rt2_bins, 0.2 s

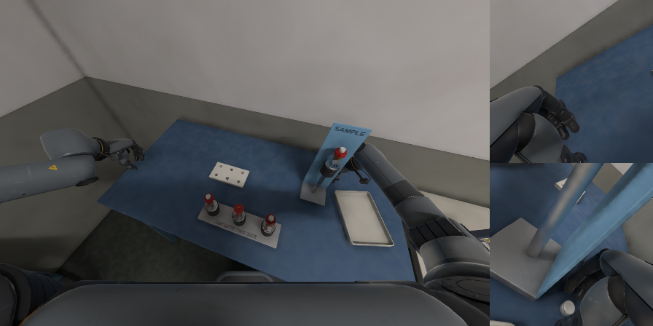R 555 -388 16, -1 0 -100, 41 91 0, 35, tips 17 21 124, 26 73 125, 6 73 125, -13 40 67. L 499 401 223, 0 0 -100, -100 1 0, 27, tips 17 -25 124, 25 -68 124, 6 -69 124, -13 -40 67. Base. Head 0 52. Camera 124 1 697, 62 0 -79, 0 -100 0

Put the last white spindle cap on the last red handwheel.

0 128 128 128 128 128 128 164 128 128 128 128 128 128 128 128 128 128 128 128 128 128 128 128 128 128 184 128 128 128 128 128 128 128 128 128 128 128 128 128 128 128 128 128
